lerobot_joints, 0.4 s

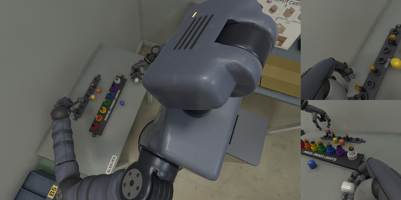R joints -12 50 -19 97 105 -36 -22, 378 -227 885, -18 68 -71, 97 26 1, 13, tips 15 26 124, 15 65 126, 7 44 74, -10 40 66, -22 39 59. L joints 48 31 -65 83 40 -51 26, 608 117 936, 0 0 -100, -90 43 0, 35, tips 15 -21 124, 24 -72 125, 7 -72 126, -10 -40 66, -21 -39 60. Torso joints 855. Base. Camera 96 153 1777, 14 -31 -94, -90 -44 0
{"right_j1.pos": -12.1, "right_j2.pos": 50.5, "right_j3.pos": -19.4, "right_j4.pos": 96.8, "right_j5.pos": 105.0, "right_j6.pos": -36.3, "right_j7.pos": -21.9, "right_grip.pos": 14, "right_thumb_x.pos": 15.1, "right_thumb_y.pos": 26.3, "right_thumb_z.pos": 124.3, "right_index_x.pos": 15.2, "right_index_y.pos": 65.2, "right_index_z.pos": 125.6, "right_middle_x.pos": 6.6, "right_middle_y.pos": 43.7, "right_middle_z.pos": 73.9, "right_ring_x.pos": -10.1, "right_ring_y.pos": 40.3, "right_ring_z.pos": 66.0, "right_little_x.pos": -21.7, "right_little_y.pos": 39.3, "right_little_z.pos": 59.2, "left_j1.pos": 47.5, "left_j2.pos": 31.5, "left_j3.pos": -64.8, "left_j4.pos": 83.3, "left_j5.pos": 39.7, "left_j6.pos": -51.5, "left_j7.pos": 25.7, "left_grip.pos": 37, "left_thumb_x.pos": 14.9, "left_thumb_y.pos": -21.5, "left_thumb_z.pos": 123.9, "left_index_x.pos": 24.0, "left_index_y.pos": -71.7, "left_index_z.pos": 125.2, "left_middle_x.pos": 6.6, "left_middle_y.pos": -72.2, "left_middle_z.pos": 125.5, "left_ring_x.pos": -9.7, "left_ring_y.pos": -40.4, "left_ring_z.pos": 65.9, "left_little_x.pos": -21.1, "left_little_y.pos": -38.9, "left_little_z.pos": 59.5, "t1.pos": 855.3, "forward.pos": 0.0, "left.pos": 0.0, "turn_left.pos": 0.0}

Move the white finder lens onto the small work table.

{"right_j1.pos": -12.0, "right_j2.pos": 56.8, "right_j3.pos": -22.2, "right_j4.pos": 104.8, "right_j5.pos": 94.9, "right_j6.pos": -30.7, "right_j7.pos": -9.1, "right_grip.pos": 0, "right_thumb_x.pos": 16.1, "right_thumb_y.pos": 37.5, "right_thumb_z.pos": 121.2, "right_index_x.pos": 17.2, "right_index_y.pos": 54.9, "right_index_z.pos": 122.5, "right_middle_x.pos": 6.6, "right_middle_y.pos": 43.8, "right_middle_z.pos": 69.5, "right_ring_x.pos": -10.0, "right_ring_y.pos": 40.3, "right_ring_z.pos": 61.3, "right_little_x.pos": -20.5, "right_little_y.pos": 40.3, "right_little_z.pos": 55.8, "left_j1.pos": 47.5, "left_j2.pos": 31.5, "left_j3.pos": -64.8, "left_j4.pos": 83.3, "left_j5.pos": 39.8, "left_j6.pos": -51.5, "left_j7.pos": 25.7, "left_grip.pos": 37, "left_thumb_x.pos": 15.0, "left_thumb_y.pos": -21.2, "left_thumb_z.pos": 123.9, "left_index_x.pos": 23.9, "left_index_y.pos": -71.7, "left_index_z.pos": 125.2, "left_middle_x.pos": 6.6, "left_middle_y.pos": -72.3, "left_middle_z.pos": 125.5, "left_ring_x.pos": -9.8, "left_ring_y.pos": -40.4, "left_ring_z.pos": 65.5, "left_little_x.pos": -20.9, "left_little_y.pos": -38.9, "left_little_z.pos": 59.5, "t1.pos": 855.3, "forward.pos": 0.0, "left.pos": 0.0, "turn_left.pos": 0.0}
